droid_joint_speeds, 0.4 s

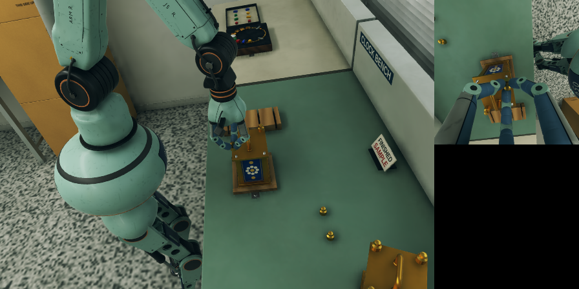R joints 37 15 131 3 31 -159, 285 -216 187, -1 -1 -100, -49 87 0, 8, tips 0 -11 145, 11 6 146, -11 6 146. Torso joints 322. Base. Camera 121 -826 755, 15 73 -66, 93 -34 -17

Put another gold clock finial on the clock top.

[-0.05, 0.01, 0.04, 0.03, -0.05, -0.26, 1.00, 0.000, 0.000, 0.000, 0.000, 0.000, 0.000, 0.000, 0.000, 0.000, 0.000, 0.000, 0.000, 0.000]
